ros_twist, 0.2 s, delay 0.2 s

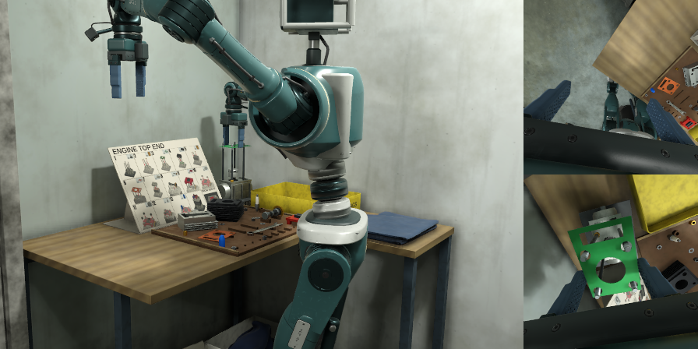R 430 -632 1061, 0 0 -100, -84 54 0, 75. L 430 231 1283, 0 0 -100, 0 -100 0, 110. Base. Camera -189 1443 1330, 23 -96 -18, -97 -24 2

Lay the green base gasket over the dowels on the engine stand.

right_twist: {linear: {x: 0.000, y: 0.000, z: -0.120}, angular: {x: 0.00, y: 0.00, z: 0.00}}
right_gripper: {position: 0.065}
left_twist: {linear: {x: 0.000, y: 0.000, z: 0.000}, angular: {x: 0.00, y: 0.00, z: 0.00}}
left_gripper: {position: 0.110}
cmd_vel: {linear: {x: 0.000, y: 0.000}, angular: {z: 0.00}}
